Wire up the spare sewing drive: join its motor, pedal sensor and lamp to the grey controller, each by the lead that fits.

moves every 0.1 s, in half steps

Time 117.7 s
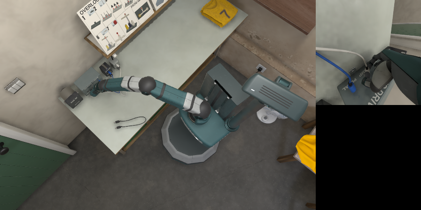C573 R379886407473564571436543436003t518534606i521557608m507546562e479788367

Rt502516492i501484489
Rt502517491i502482488
Ri503482487
Rt503518490
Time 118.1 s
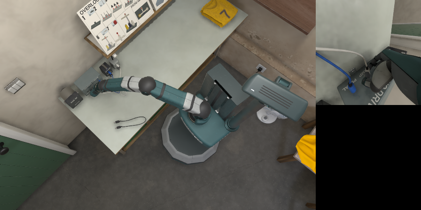C573 R379886406473564571436543436003t517534606i519557608m507546562e479788367

R498498504
R498500504
R496498506
R493498510
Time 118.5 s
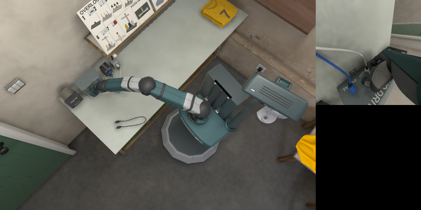C573 R379886406473564571436544436003t519534607i519557608m507546562e479789367

R489496515
R489496517500502500500
R489496517t500518490i504483489
R489498517
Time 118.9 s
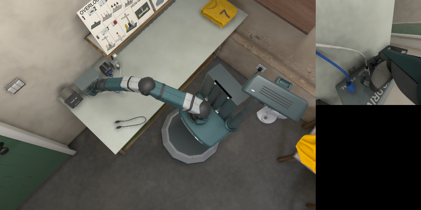C573 R377886408473565571436544437003t521534607i519557606m507546562e479790367

Rt500519489i504483491
hold
hold
R498498504t499517490i503485492
R500498500500500502500t498513493i502488494
